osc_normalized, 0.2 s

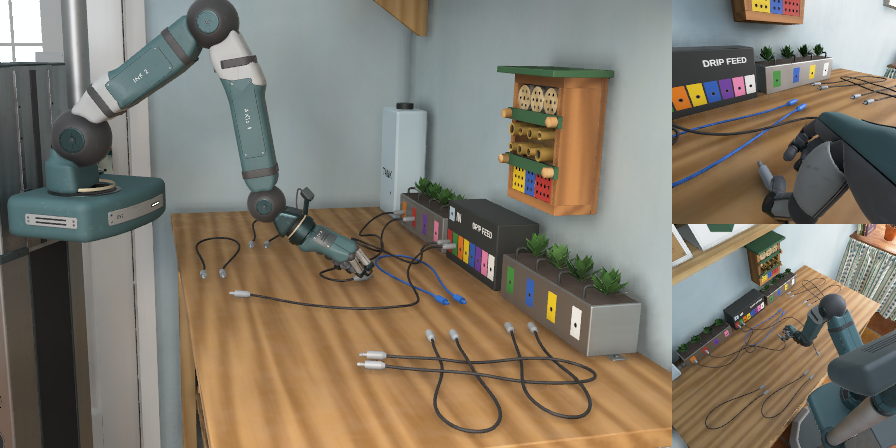R 577 165 21, 29 57 -77, 90 -44 1, 13, tips 17 28 107, 17 67 108, 6 43 74. Base. Camera 978 -1343 479, -28 93 -22, 96 29 2

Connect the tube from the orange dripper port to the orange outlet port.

[0.018, 0.043, -0.017, 0.099, -0.043, -0.036, 0.74, 0.000, 0.000, 0.000, 0.000, 0.000, 0.000, 0.000, 0.000, 0.000, 0.000, 0.000, 0.000]
